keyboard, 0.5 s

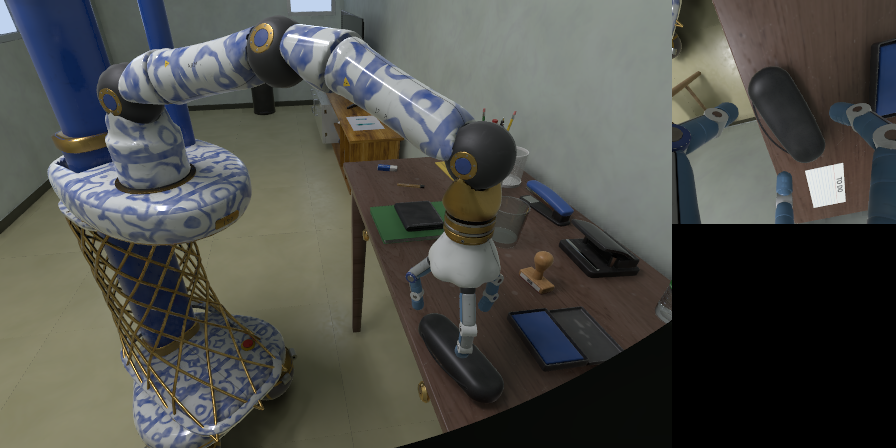R 169 414 384, 5 100 -1, 81 -5 -58, 96, tips 0 -56 146, 49 28 147, -48 28 147. Camera 501, -1 55 84, 100 1 0

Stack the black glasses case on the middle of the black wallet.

> f4 s15 e2 j1
